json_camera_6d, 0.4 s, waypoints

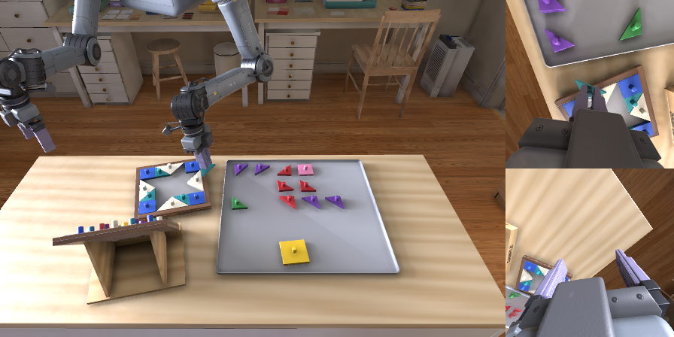R -616 -82 935, 1 73 69, -81 -40 44, 94. L -153 -17 1049, 17 76 63, -36 64 -67, 12. Camera 788, -1 -72 -69
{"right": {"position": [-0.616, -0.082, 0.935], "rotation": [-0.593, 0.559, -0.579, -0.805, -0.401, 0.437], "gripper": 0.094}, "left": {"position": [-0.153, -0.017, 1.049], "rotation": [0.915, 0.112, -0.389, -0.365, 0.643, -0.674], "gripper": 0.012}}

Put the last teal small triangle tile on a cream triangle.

{"right": {"position": [-0.616, -0.082, 0.935], "rotation": [-0.593, 0.560, -0.579, -0.805, -0.400, 0.438], "gripper": 0.094}, "left": {"position": [-0.209, -0.015, 1.053], "rotation": [0.927, 0.084, -0.365, -0.328, 0.652, -0.683], "gripper": 0.000}}
